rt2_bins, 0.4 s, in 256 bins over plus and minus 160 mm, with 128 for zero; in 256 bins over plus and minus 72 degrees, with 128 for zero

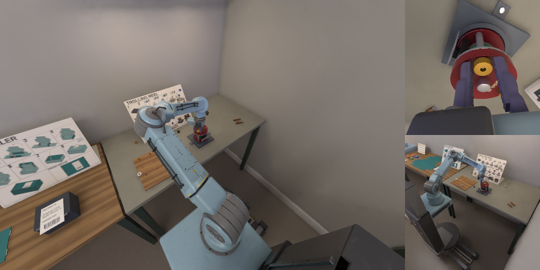R 529 -249 915, 0 0 -100, 80 61 0, 25. Base. Camera 5 135 1512, 57 -44 -70, -61 -79 0

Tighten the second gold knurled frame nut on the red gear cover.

0 135 125 128 128 128 214 166 128 128 128
